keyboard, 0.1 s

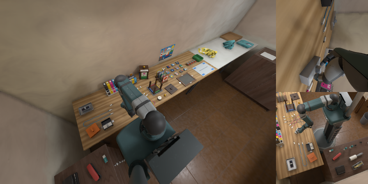R -142 972 491, 14 64 76, -98 0 18, 20, tips 15 23 124, 15 71 125, 6 44 74. Base. Camera 1016, 0 83 55, 100 0 0

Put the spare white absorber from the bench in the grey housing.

> r4 k1
